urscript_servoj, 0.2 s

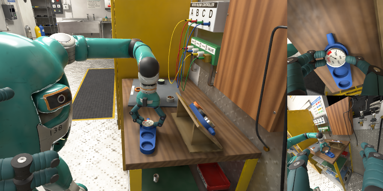R joints 18 47 64 132 -60 85 -90, 311 -317 317, 59 79 -14, 77 -61 -19, 126, tips 0 -75 146, 12 74 147, -12 74 147. L joints 87 56 -67 115 -95 90 64, 422 125 23, 1 -1 -100, 97 -23 1, 42, tips 0 32 131, 12 -27 130, -12 -27 130. Torso joints 454. Base. Camera 479 -473 445, -11 89 -44, 99 13 1
servoj([0.3071, 0.8256, 1.1241, 2.3111, -1.0424, 1.4864, -1.5705]) # right
rq_move(0) # right
set_thumb([0.000, -0.075, 0.146]) # right
set_index([0.012, 0.074, 0.147]) # right
set_middle([-0.012, 0.074, 0.147]) # right
servoj([1.5135, 0.9750, -1.1649, 2.0042, -1.6514, 1.5657, 1.1128]) # left
rq_move(170) # left
set_thumb([0.000, 0.032, 0.131]) # left
set_index([0.012, -0.027, 0.130]) # left
set_middle([-0.012, -0.027, 0.130]) # left
set_torso([0.454])
set_base([0.000, 0.000, 0.0000])

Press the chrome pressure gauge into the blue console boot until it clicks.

servoj([0.3077, 0.8261, 1.1220, 2.3104, -1.0438, 1.4857, -1.5709]) # right
servoj([1.5051, 0.9715, -1.1704, 2.0008, -1.6626, 1.5591, 1.1110]) # left
rq_move(201) # left
set_thumb([0.000, 0.013, 0.123]) # left
set_index([0.012, -0.011, 0.122]) # left
set_middle([-0.012, -0.011, 0.122]) # left
